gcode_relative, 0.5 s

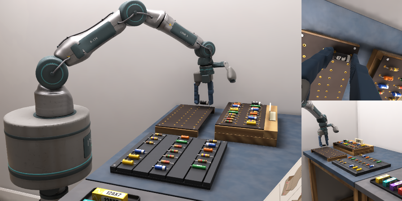R 716 170 40, 11 -5 -99, 91 -40 12, 50. Camera 392 -1283 394, 3 97 -23, 100 -3 -1

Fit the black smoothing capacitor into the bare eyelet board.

G91 G1 X0.3 Y-0.6 Z-11.3 A0.0 B0.0 C0.0 S43.0
